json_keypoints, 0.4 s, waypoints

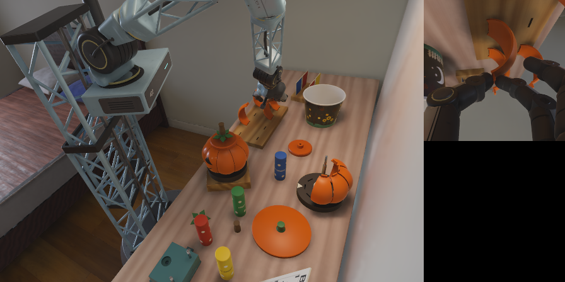R 592 291 150, 13 63 -77, -88 42 20, 0, tips 0 -13 176, 30 51 178, 0 11 175, -30 50 178. Base. Camera 510 -794 818, -17 75 -64, 99 10 -14
{"arm": {"points": [576.7, 215.9, 242.3, 601.0, 286.9, 148.1, 583.1, 295.5, 152.1], "thumb": [0.0, -12.9, 175.6], "index": [30.3, 50.6, 178.3], "middle": [0.0, 10.7, 174.5], "ring": [-30.3, 50.3, 178.2]}, "base": [0.0, 0.0, 0.000]}

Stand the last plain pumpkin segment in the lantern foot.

{"arm": {"points": [576.5, 215.4, 249.1, 600.8, 286.2, 154.8, 583.1, 294.7, 158.8], "thumb": [0.0, -4.0, 171.4], "index": [30.3, 51.4, 178.8], "middle": [0.0, -1.5, 169.3], "ring": [-30.3, 50.1, 178.3]}}
